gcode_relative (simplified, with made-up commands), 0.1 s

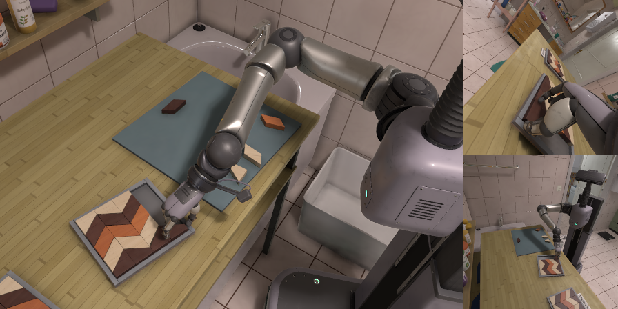R 485 101 832, 10 8 -99, 63 77 12, 30, tips 12 11 104, 12 67 105, 5 38 52, -8 35 47. Base. Camera 350 564 1618, 6 -66 -75, -98 -18 8

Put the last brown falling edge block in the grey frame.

G91 G1 X-0.4 Y-1.3 Z5.5 A0.0 B0.0 C0.0 S33.1
M100 (index) 0.0 1.4 0.0
M100 (middle) 0.0 -0.1 1.6
M100 (ring) 0.0 -0.5 1.5
